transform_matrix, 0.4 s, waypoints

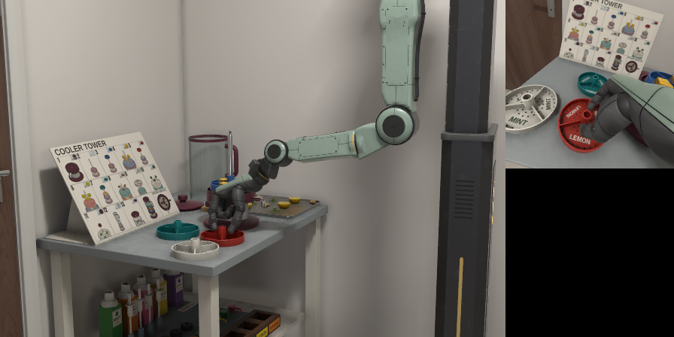R 535 59 41, 9 36 -93, 97 -23 0, 21, tips 19 28 148, 20 84 150, 8 52 89, -13 49 80. Camera -238 1842 548, 35 -92 -17, -93 -36 -1
matrix: 0.210 0.974 0.087 0.535 0.904 -0.227 0.363 0.059 0.373 0.003 -0.928 0.041; gripper: 0.021; thumb: 0.019 0.028 0.148; index: 0.020 0.084 0.150; middle: 0.008 0.052 0.089; ring: -0.013 0.049 0.080

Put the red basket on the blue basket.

matrix: 0.210 0.974 0.087 0.535 0.904 -0.227 0.363 0.059 0.373 0.003 -0.928 0.040; gripper: 0.014; thumb: 0.019 0.032 0.148; index: 0.020 0.079 0.150; ring: -0.013 0.048 0.079
